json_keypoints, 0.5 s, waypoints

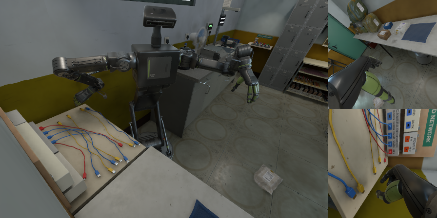R -126 -540 77, -44 -53 -72, 76 -65 1, 13, tips 15 28 124, 15 67 126, 6 44 74, -10 40 66, -22 39 60. L 498 313 391, 0 0 -100, -100 0 0, 96, tips 15 12 123, 21 -106 124, 4 -106 125, -13 -107 122, -28 -104 102. Base. Camera 948 -364 763, -72 36 -59, 39 92 9
{"right": {"points": [-72.9, -476.8, 163.8, -138.6, -529.7, 76.9, -113.9, -551.0, 77.4], "thumb": [15.3, 27.6, 124.1], "index": [15.4, 66.5, 125.7], "middle": [6.4, 43.9, 73.9], "ring": [-9.8, 40.4, 65.9], "little": [-21.6, 39.1, 59.6]}, "left": {"points": [498.1, 313.4, 511.1, 440.0, 313.2, 391.2, 556.0, 313.1, 391.1], "thumb": [15.0, 12.0, 123.1], "index": [21.1, -105.6, 124.2], "middle": [4.0, -106.2, 125.3], "ring": [-12.6, -106.9, 121.5], "little": [-28.2, -104.4, 102.2]}, "base": [0.0, 0.0, 0.000]}

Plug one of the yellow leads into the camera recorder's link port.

{"right": {"points": [-71.9, -481.2, 133.0, -146.1, -519.0, 45.1, -126.7, -544.4, 45.5], "thumb": [15.4, 27.7, 124.1], "index": [15.3, 66.2, 125.7], "middle": [6.3, 44.0, 74.1], "ring": [-9.9, 40.2, 65.5], "little": [-21.4, 39.0, 59.6]}, "left": {"points": [498.1, 313.6, 511.1, 440.0, 313.2, 391.1, 556.0, 313.1, 391.0]}, "base": [-0.1, -0.1, 0.000]}
